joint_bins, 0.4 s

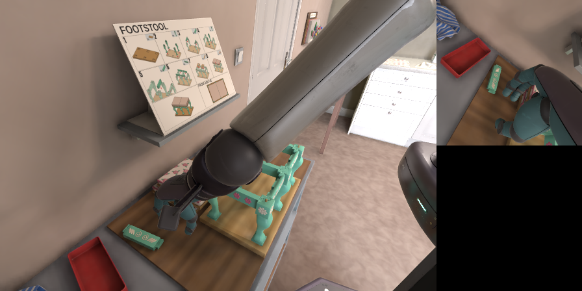R joints -33 45 -2 93 -61 27 95, 584 242 281, -1 -1 -100, 98 -21 -1, 37, tips 15 21 124, 24 72 125, 6 73 125, -10 40 66, -21 39 59. Torso joints 867. Base. Camera 409 479 659, 30 -78 -55, -93 -36 1

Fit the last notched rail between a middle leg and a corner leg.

128 128 128 129 128 127 128 98 128 128 128 128 128 128 128 128 128 128 128 128 128 128 128 128 129 170 128
